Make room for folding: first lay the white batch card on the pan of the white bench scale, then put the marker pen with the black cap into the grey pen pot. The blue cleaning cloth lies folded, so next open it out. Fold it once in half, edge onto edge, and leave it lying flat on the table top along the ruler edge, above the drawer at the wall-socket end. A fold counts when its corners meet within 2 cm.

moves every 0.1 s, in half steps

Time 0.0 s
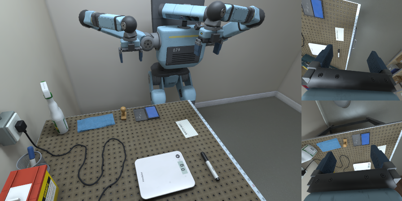C536 R470589460500600500597500525094e396549527 L565571442500600500597500525094e643539503

hold
hold
R495502498499504498500
R488506492497510499500
R480510486497514497500
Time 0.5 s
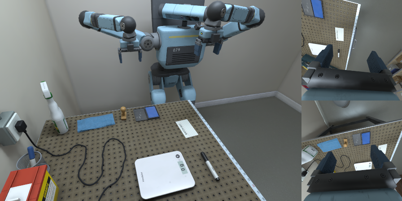C536 R469590459501600499598500522094e395551528 L565571442500600500597500525094e643539503

R474514482496520495500
R466520476493526494500
R462524472493530492500
R460532468495534491500
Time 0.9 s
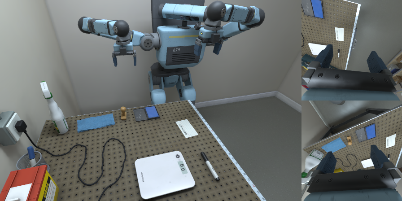C536 R462594454505600494600495503094e391560529 L565571442500600500597500525094e643539503

R460540466494540489500
R460548461494542489500
R465556458496544489500e488590490
R474564454498546488500e492598484
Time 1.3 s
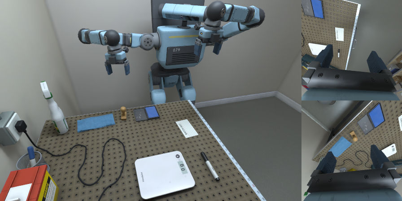C536 R453604445511599488595486472094e388579528 L565571442500600500597500525094e643539503

R486572450497546486500e503600473
R499576445498544488500e508600469
R515580443500544487500e519600459
R533578441500544487500e529598451
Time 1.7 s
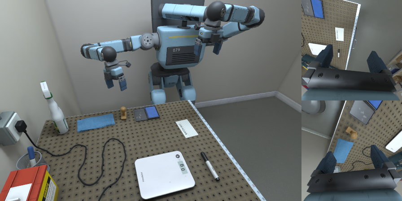C536 R453621433516597482577476441094e390601521 L565571442500600500597500525094e643539503

R550578439500540489500e539592443
R568572436498538490500e550586434
R583566437499536492500e559578429
R597556438497532493500e568566424
